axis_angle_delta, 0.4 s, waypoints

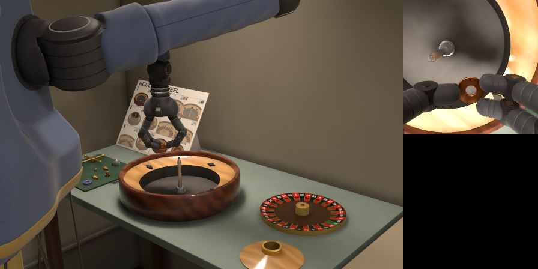R 616 -244 156, 0 1 -100, -13 99 0, 19, tips 0 -23 159, 15 19 160, -15 17 160. Base. Camera -903 -731 716, 93 22 -31, 22 -98 -3

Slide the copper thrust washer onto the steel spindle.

position: -2.1 -5.8 0.2; rotation: -0.03 0.10 0.99 5.2; gripper: 0.5; thumb: 0.0 0.3 -0.1; index: 0.0 -0.4 -0.1; middle: 0.0 -0.3 -0.1
